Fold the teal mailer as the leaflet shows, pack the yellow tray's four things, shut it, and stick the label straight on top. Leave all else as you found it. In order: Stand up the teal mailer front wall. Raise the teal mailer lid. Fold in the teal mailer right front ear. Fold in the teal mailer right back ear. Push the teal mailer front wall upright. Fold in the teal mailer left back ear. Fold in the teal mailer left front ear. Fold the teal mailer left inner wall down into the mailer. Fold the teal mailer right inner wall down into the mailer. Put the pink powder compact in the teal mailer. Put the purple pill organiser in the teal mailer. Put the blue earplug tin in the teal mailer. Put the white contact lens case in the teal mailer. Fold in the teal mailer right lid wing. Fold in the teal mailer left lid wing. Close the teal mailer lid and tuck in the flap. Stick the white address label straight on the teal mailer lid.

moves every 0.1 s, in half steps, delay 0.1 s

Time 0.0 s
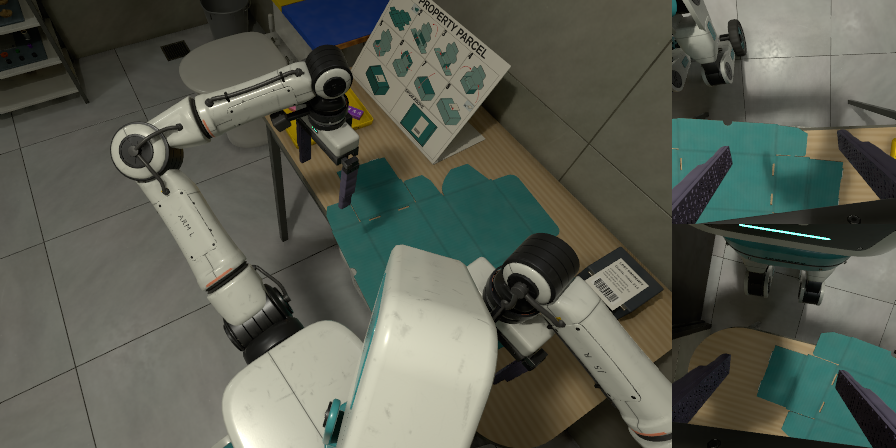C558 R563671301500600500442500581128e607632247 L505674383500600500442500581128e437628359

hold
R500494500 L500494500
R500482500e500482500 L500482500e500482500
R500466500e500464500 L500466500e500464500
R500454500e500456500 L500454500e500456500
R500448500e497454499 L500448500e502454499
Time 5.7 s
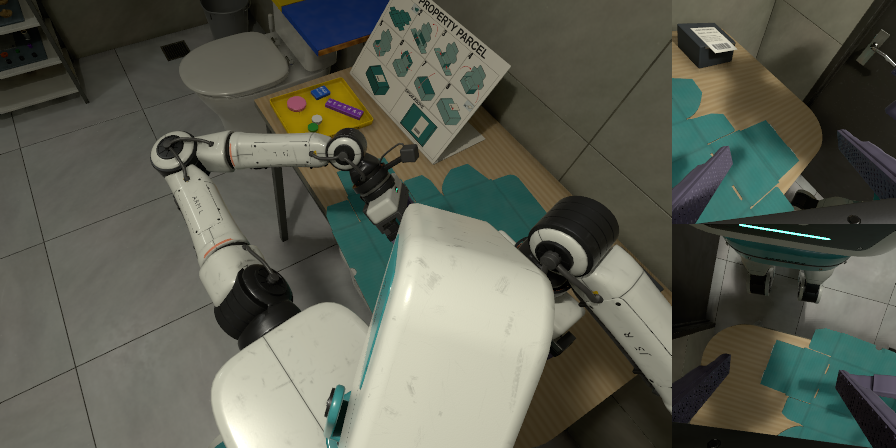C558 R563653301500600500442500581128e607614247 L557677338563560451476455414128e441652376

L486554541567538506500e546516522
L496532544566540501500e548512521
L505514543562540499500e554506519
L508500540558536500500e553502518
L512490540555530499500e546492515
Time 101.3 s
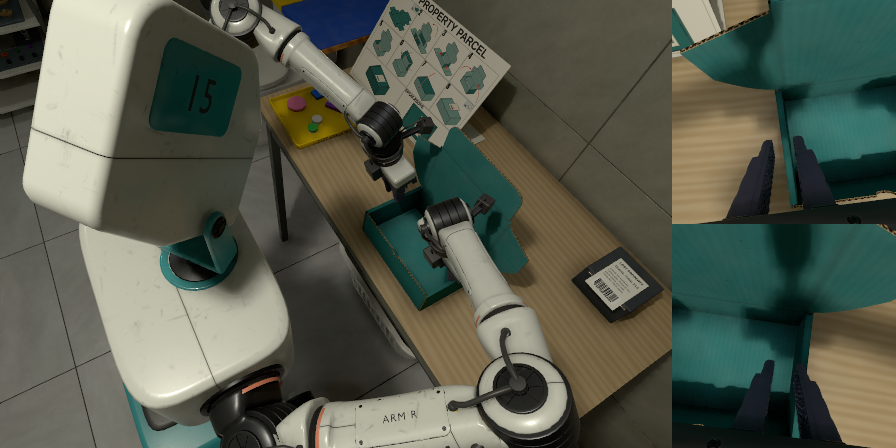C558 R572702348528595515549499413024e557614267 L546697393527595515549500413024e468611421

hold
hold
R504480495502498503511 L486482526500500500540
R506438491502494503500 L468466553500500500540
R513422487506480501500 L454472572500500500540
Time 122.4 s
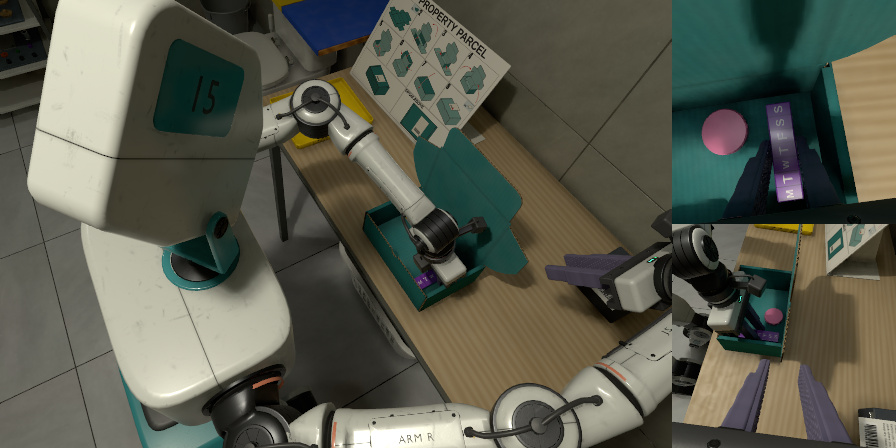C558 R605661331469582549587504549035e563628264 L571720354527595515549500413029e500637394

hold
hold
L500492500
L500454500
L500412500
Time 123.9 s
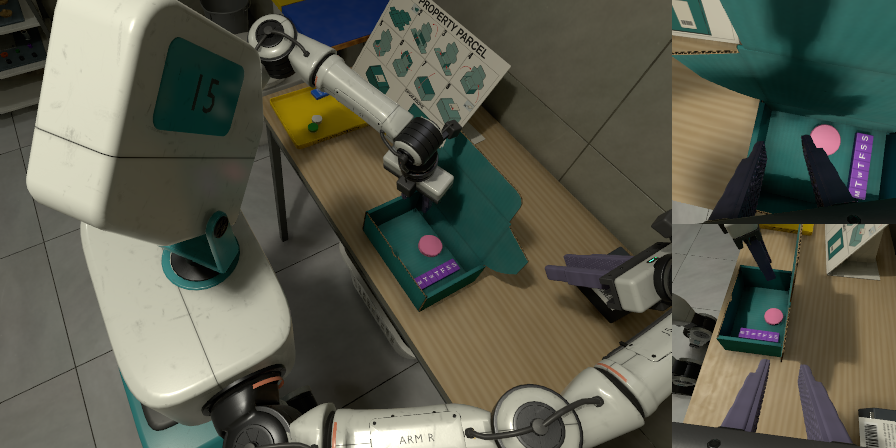C558 R605661331469582549587504549035e563628264 L555692388520595524577500436043e482620414

L453500599499468503500
L452500597501468502500
L454502596501468502500
L454502596501468502500e451502531
L455502598500468500500e451502528
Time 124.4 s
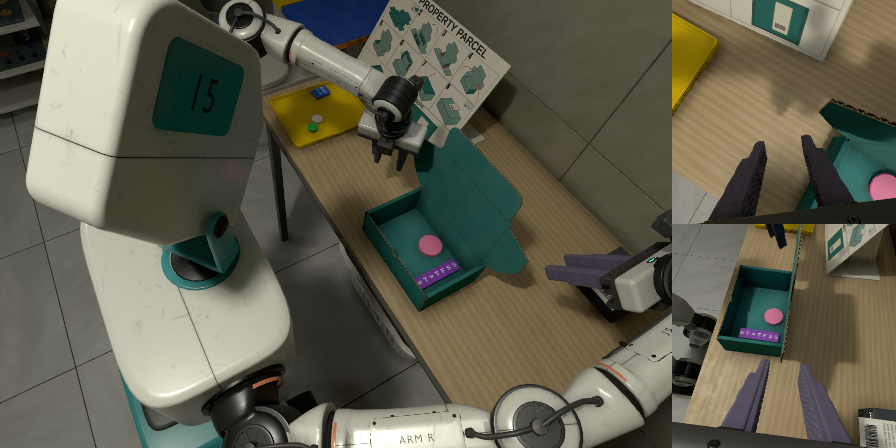C558 R605661331469582549587504549035e563628264 L540692418510595529594500466043e465621429

L455504598500468500500
L458508598503466501500
L458510598503466501500
L458508598501466502500
L458508598500466500500
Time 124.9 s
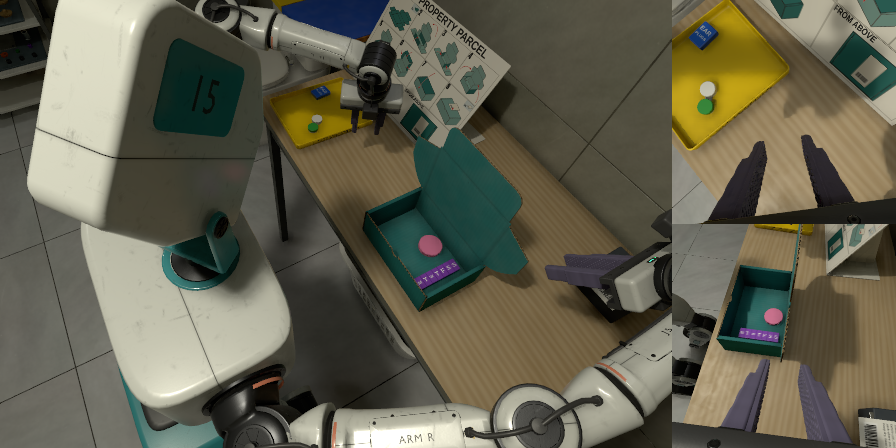C558 R605661331469582549587504549035e563628264 L529694442502595531600500494043e455624434

L458510598500466500500e476508511
L458510598501466502500
L459508597503466501500
L459510597503466501500
L459510597502466499500
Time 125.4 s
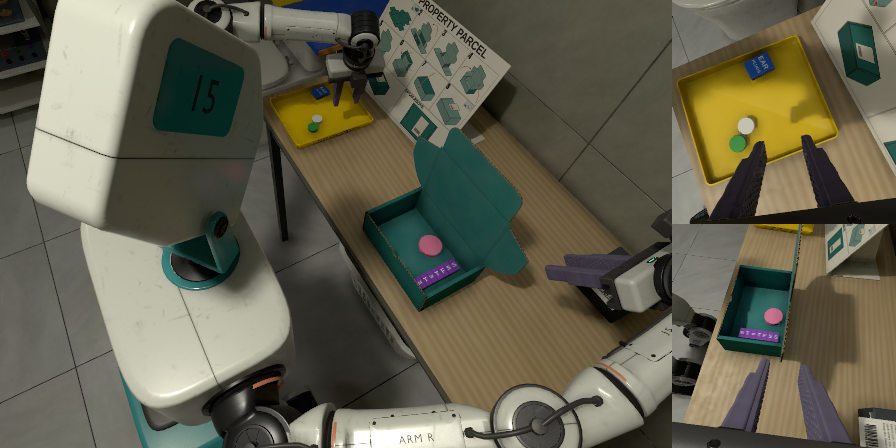C558 R605661331469582549587503549035e563628264 L517697470491595529596500528043e449627438

L459510597502468499500
L459510597501468502500
L461508589501468502500
L478504553502480499500
L494500516
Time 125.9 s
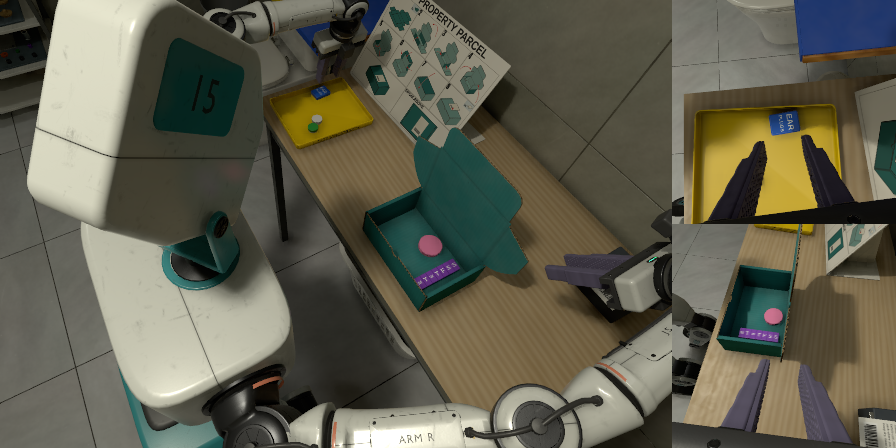C558 R605661331469582549587504549035e563628264 L505700495482595524583501556043e454634438

L503498501
hold
L503500501503500501540
L502500499501500502540
L502500499500502500540
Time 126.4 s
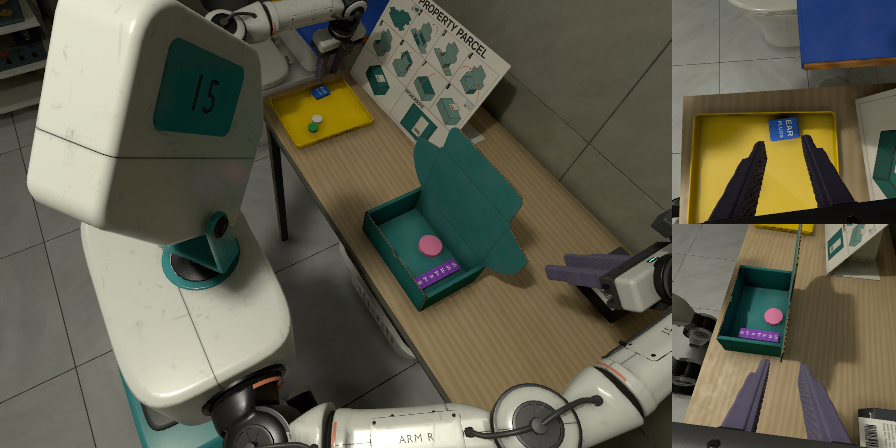C558 R605661331469582549587504549035e563628264 L505699496482595526583500556043e454634438

L500500500500502500540
L500498500500500500538
L500500500
hold
hold
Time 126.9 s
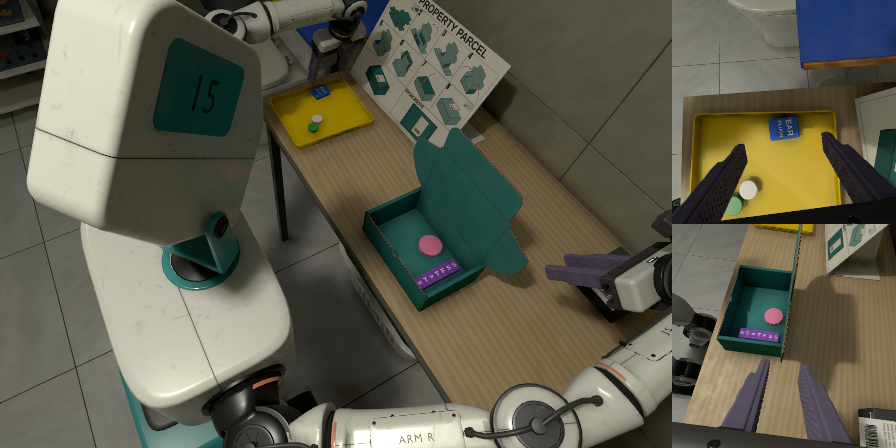C558 R605661331469582549587504549035e563628264 L506699495482595526583500556091e454634438

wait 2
L491534516500500500477
L481568529
L480576528
L486564519
L491552511
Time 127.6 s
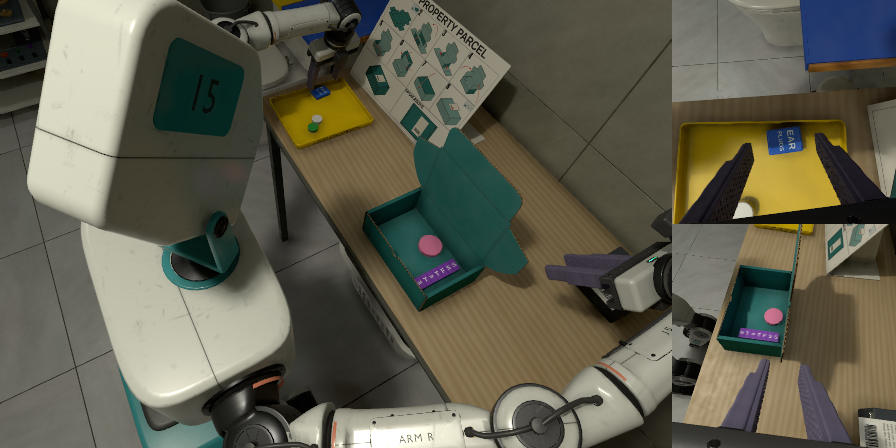C558 R605661331469582549587504549035e563628264 L502711500482595525583501556068e454639439

L496544508
L498526504
hold
hold
hold
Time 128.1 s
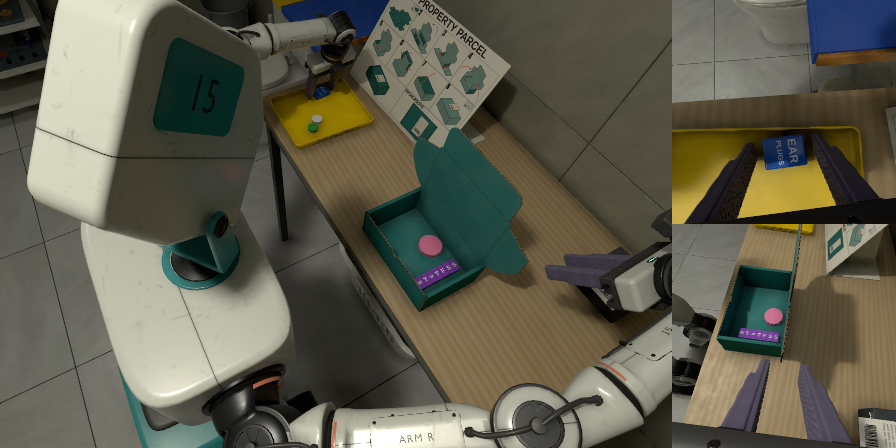C558 R605661331469582549587504549035e563628264 L501720502482595526583500556068e454644440

L501500502500500500467
hold
hold
hold
hold
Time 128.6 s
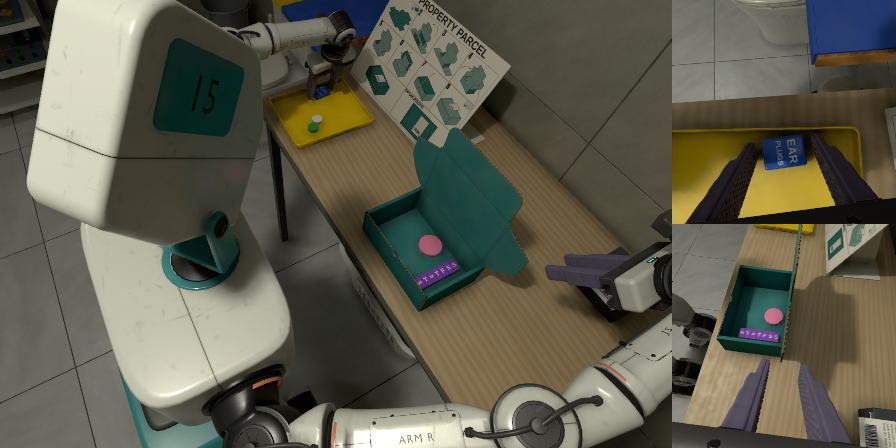C558 R605661331469582549587504549035e563628264 L501720502482595526583500556056e454644440

hold
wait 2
L500454500
L501408497
L504392488500504500500e491446494
L509402477500508500500
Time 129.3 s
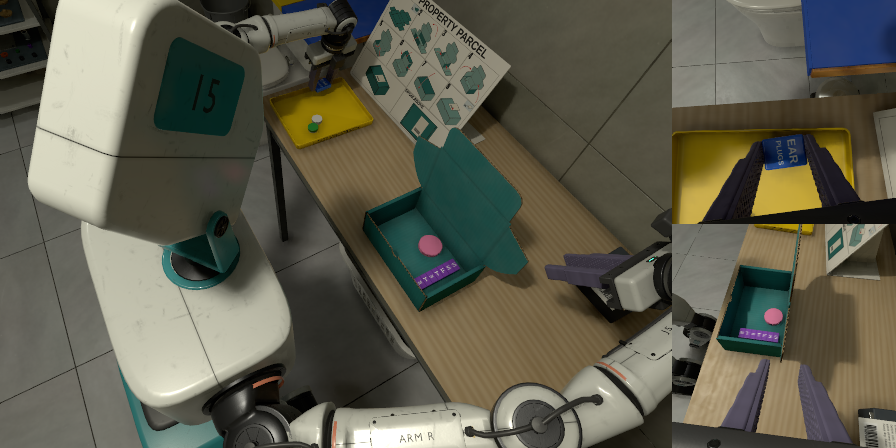C558 R605661331469582549587504549035e563628264 L501710502483595526583500556049e453640440

L521426449498518501500
L530456422498528501500
L535480409500532500500
L540496401498534501500
L540502398498534501500
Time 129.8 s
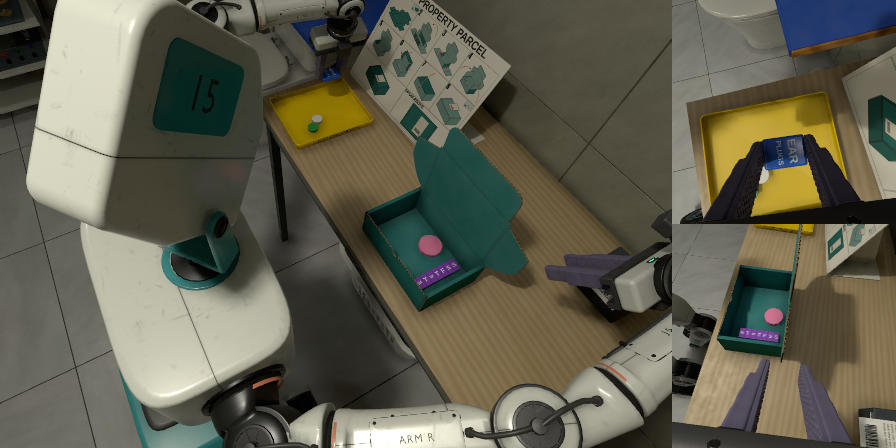C558 R605661331469582549587504549035e563628264 L508693486489595529593499538049e445629439

L540502398497534499500e495486496
L540502398497534499500e506484494
L541504400498536501500e514488493
L543502399498536501500e520490491
L540502398497534499500e524488489
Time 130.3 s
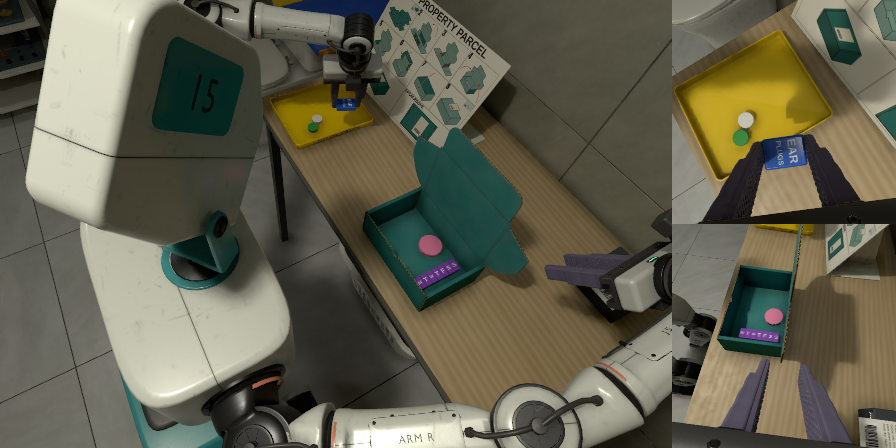C558 R605661331469582549587504549035e563628264 L519693458498595532600500505049e445625438

L540500398497534499500
L541500400497536499500
L541502400498536501500
L538502399500534500500
L540502398499534498500
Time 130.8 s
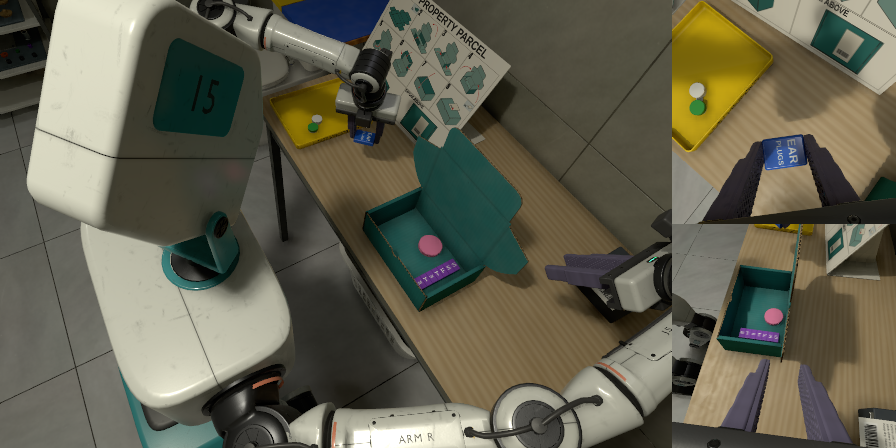C558 R605661331469582549587504549035e563628264 L531693430508595530596501471049e454622434

L540502398497536499500e546488472
L538502399498536501500
L540500398500534500500
L540500398499534498500
L540500398499536498500
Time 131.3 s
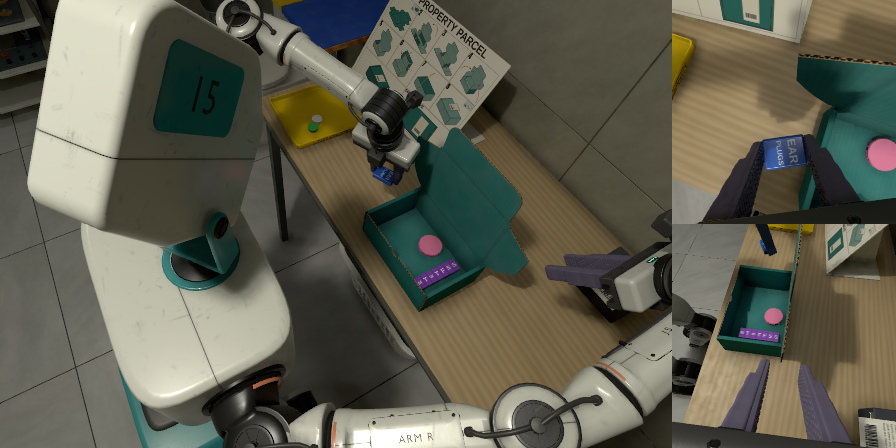C558 R605661331469582549587504549035e563628264 L542693401518595525581501441049e468619426

L538500399499536498500
L538500399499534498500
L539500397500534500500e549498448
L536502403498532501500e545498448
L521502442499520498500
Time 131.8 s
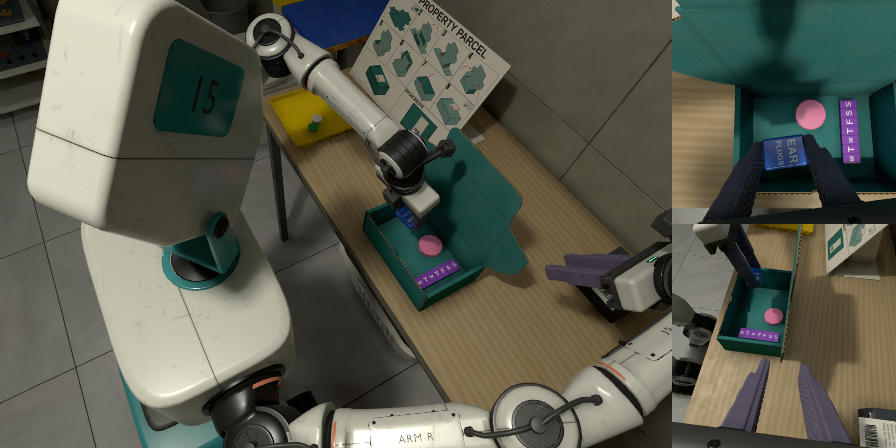C558 R605661331469582548587504549035e563628264 L553693373525595518556501417049e483619413

L508500483
hold
L499498503498500501500
hold
hold
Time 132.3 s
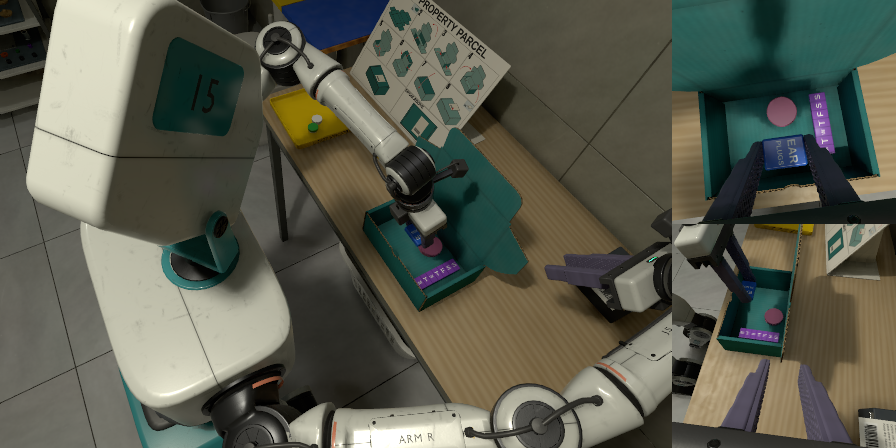C558 R605661331469582549587504549035e563628264 L556694365527595515549500413049e486619409

L500544500
L500588500
L500602500
L500590500
L499570498
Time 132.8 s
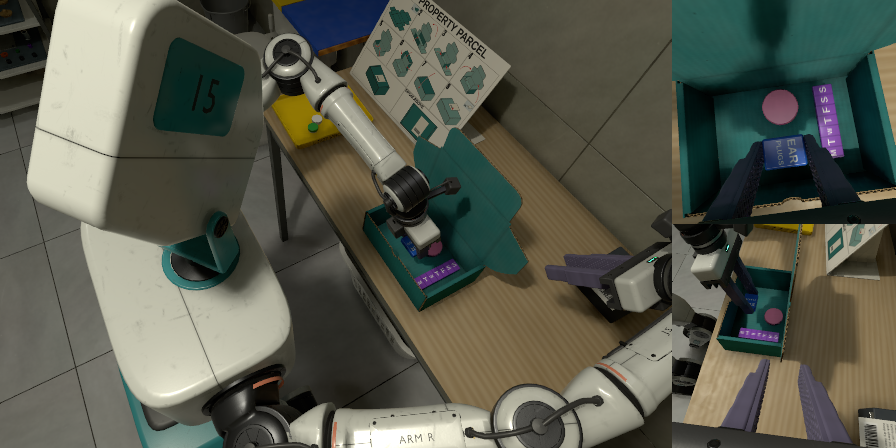C558 R605661331469582549587504549035e563628264 L556709366526595515549500413049e489626409

L499548498
L498524501
hold
hold
hold
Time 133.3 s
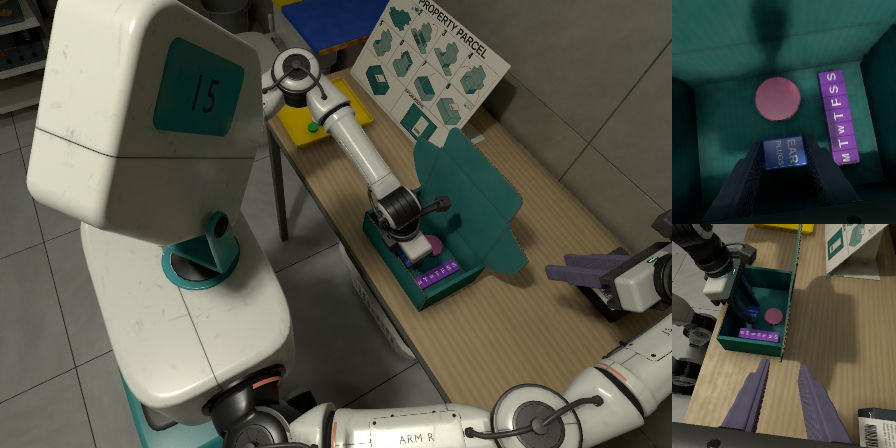C558 R605661331469582549587504549035e563628264 L556720366527595515549500413049e491632409

L502500499500500500514
hold
L500500500
hold
L500492500
L500456500
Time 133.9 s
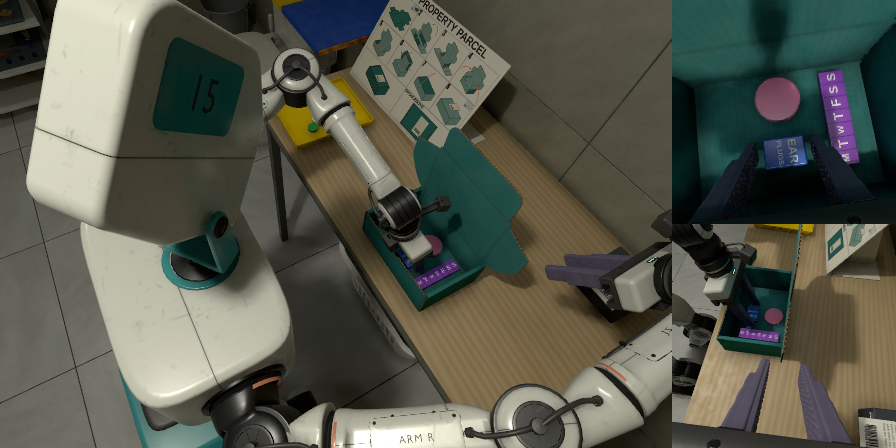C558 R605661331469582549587504549035e563628264 L556720366527595515549500413063e491632409

L500416500
L498400501
L494402509500498500500e477450501
L481424537500492500500
L467448563501486502500
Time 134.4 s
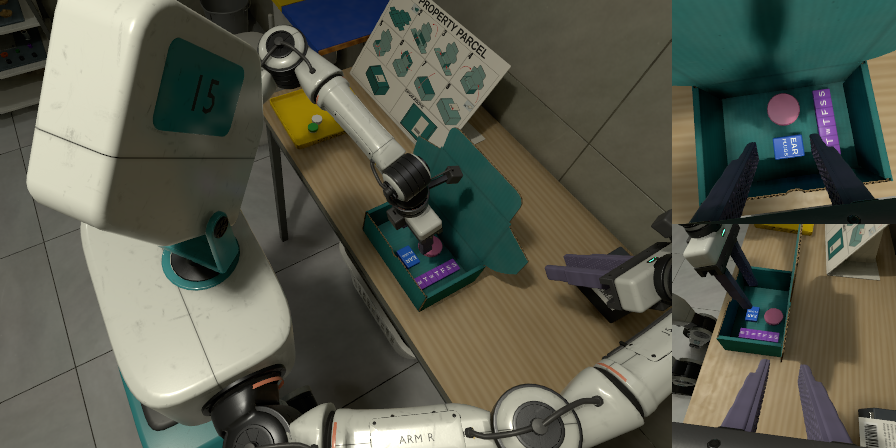C558 R605661331469582549587504549035e563628264 L555697367527595515550499413063e487622410

L458474581501484502500
L453492587500482500500
L450500591500480500500
L450502594501480502500
L450500591501482502500e432502543
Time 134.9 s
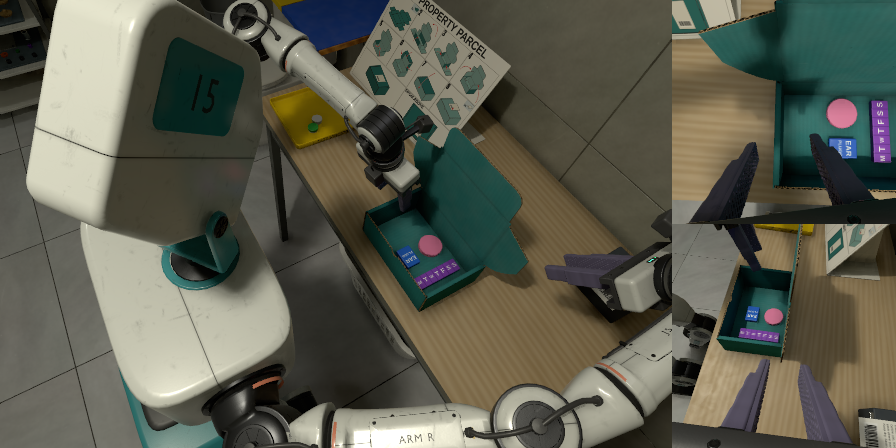C558 R605661331469582549587504549035e563628264 L541692393524595520565500424063e467620427

L452500590501482502500e432504539
L449502589501480502500e432510536
L448504591501480502500e431516534
L448504588500480500500e431518530
L445508587500480500500e430520525
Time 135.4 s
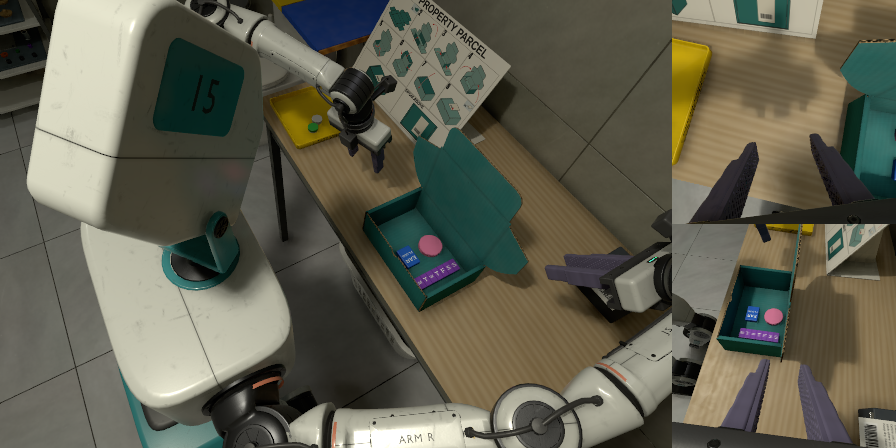C558 R605661331469582549587504549035e563628264 L528693416520595523577500436063e451622435

L445510587501480502500
L444512586501480502500
L444512586501480502500
L444514586501480502500
L443514587503480501500
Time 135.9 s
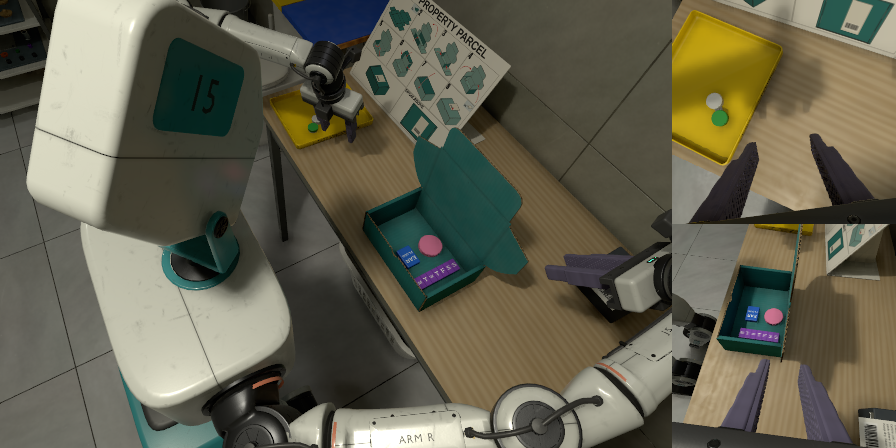C558 R605661331469582549587504549035e563628264 L512696440515595527588500452063e431629441

L441514585500478500500e443522502
L443514584500478500500
L449512578503482501500
L467508548501488502500
hold
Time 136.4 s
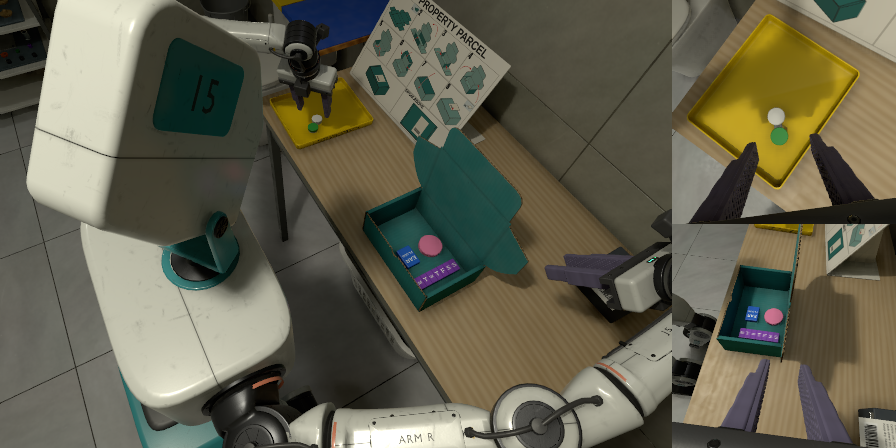C558 R605661331469582549587504549035e563628264 L497699462510595529595500469063e416637442

hold
L502498499
hold
hold
L504536517500500500491
L507570529
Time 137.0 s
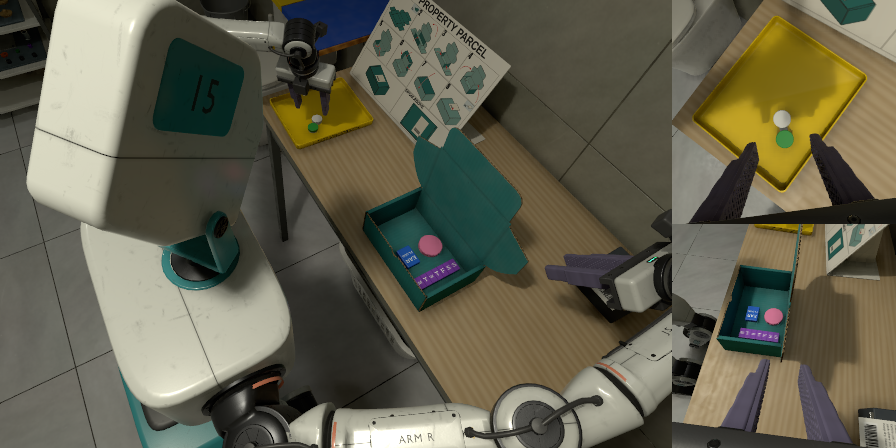C558 R605661331469582549587504549035e563628264 L497699463509595529595500470063e416637442

L507576529
L505562521502502499500
L503552512
L501544509
L502526506e503500501
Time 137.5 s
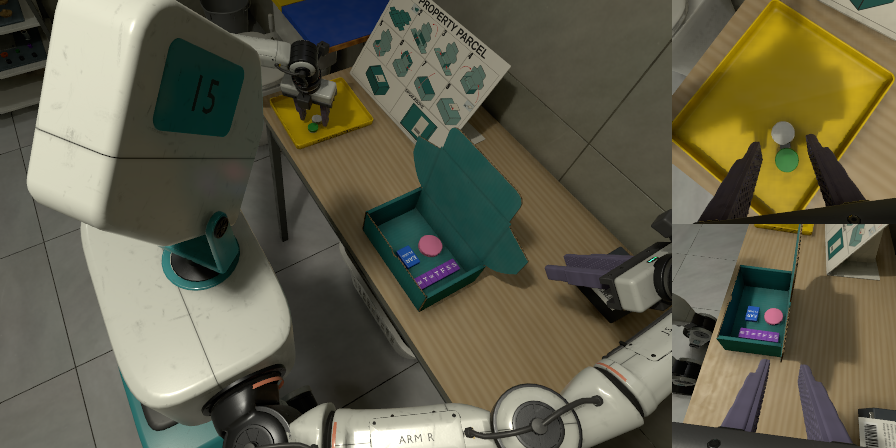C558 R605661331469582549587503549035e563628264 L498717469509595529595501469054e418641443

Le504494499
hold
hold
L499500498500500500461
hold
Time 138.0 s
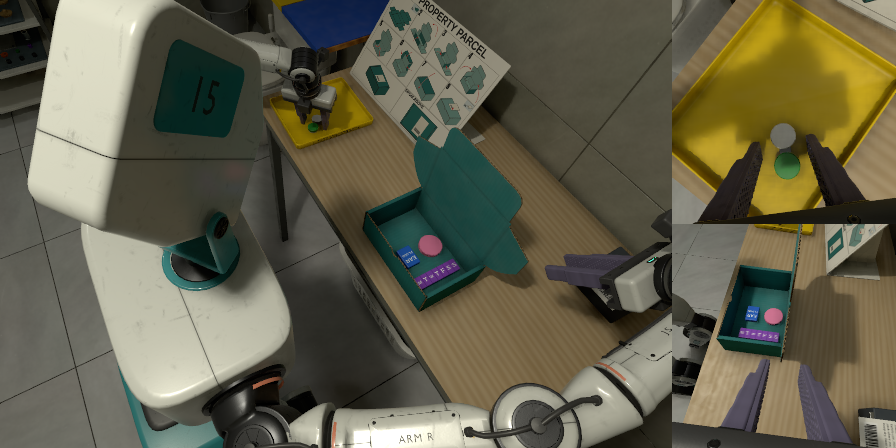C558 R605661331469582549587504549035e563628264 L498720470509595529595500469054e419641443

L500500500
hold
hold
hold
hold
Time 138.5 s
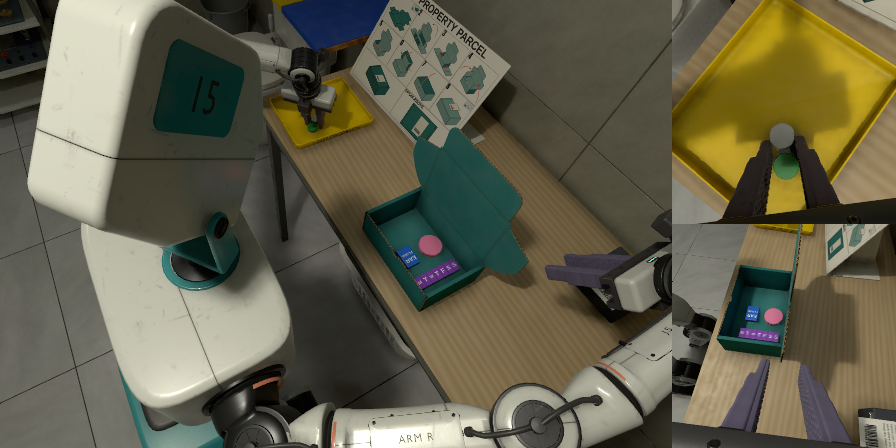C558 R605661331469582549587504549035e563628264 L498720469509595529595500469028e419641443

hold
L500456500
L502412499
L504400492
L509408484500504500500
L522426461500510500500
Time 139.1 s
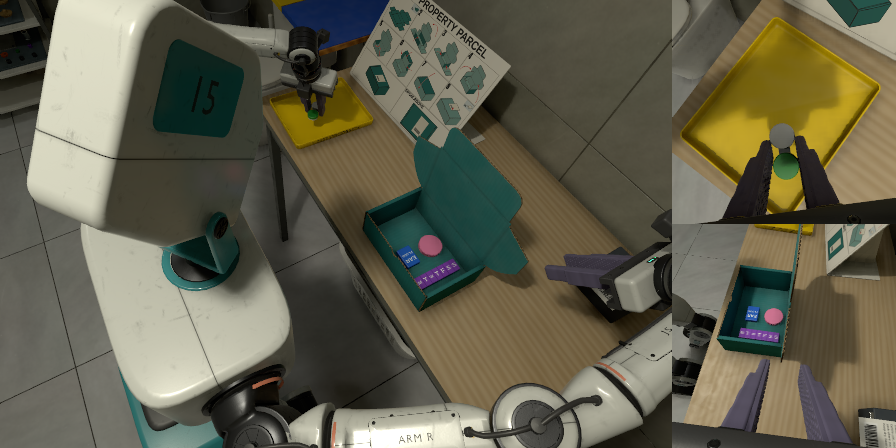C558 R605661331469582549587504549035e563628264 L499705469510595530595500469028e417638442

L537448437498514501500e529466497
L546472421499518503500e537466497
L549492414500522500500e541476497
L549502412500522500500e544482497
L549502412499522498500e549480494
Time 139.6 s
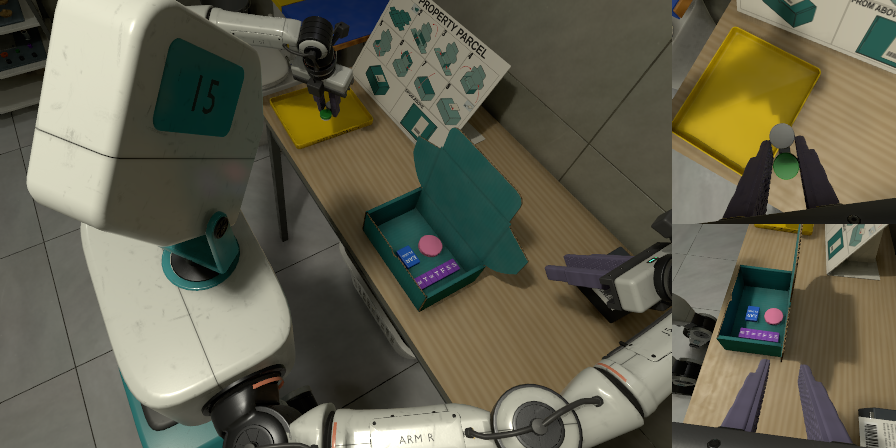C558 R605661331469582549587504549035e563628264 L510693449514595528588501453028e428630441

L552500412497522499500
L550500413497522499500
L549502412499520498500
L549502412500520500500
L551500411500522500500e565478478
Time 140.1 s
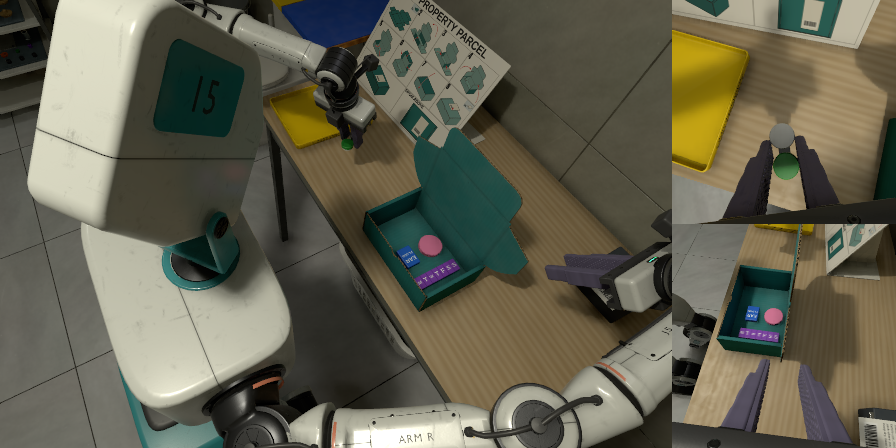C558 R605661331469582549587504549035e563628264 L523693427519595524578500438028e441626439

L550502413499522498500e564478474
L550500413499522498500
L549500412497522499500
L549502412500522500500
L549500412499522498500
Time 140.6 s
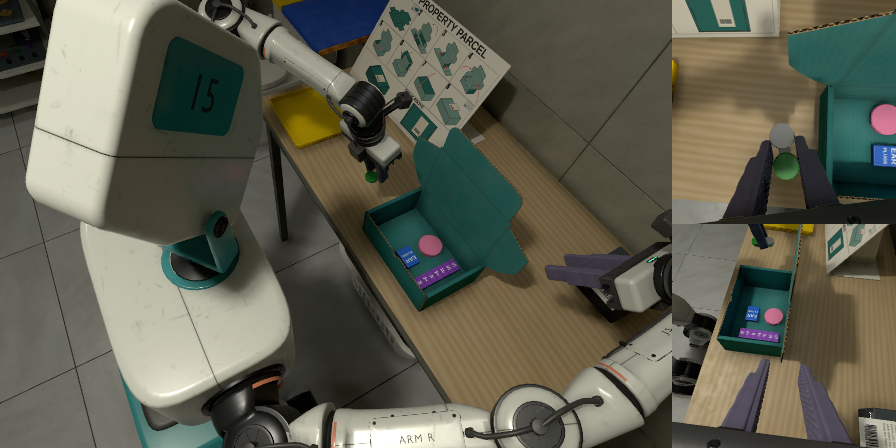C558 R605661331469582549587504549035e563628264 L539693400524595519562500422028e464620429

L549500412499520498500
L546500418499520498500e556494455
L529500449
L509500484499504498500
hold
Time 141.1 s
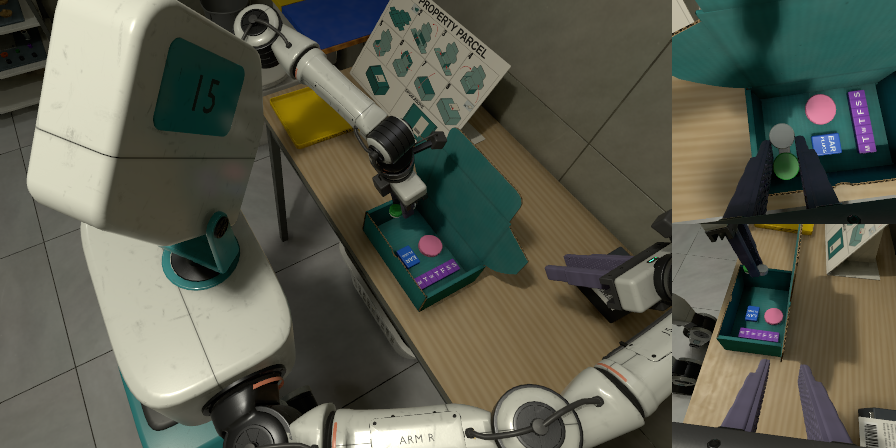C558 R605661331469582549587504549035e563628264 L549694381527595516549501413028e476619420

hold
L500544500
L500586500
L499600503
L498590501500500500500
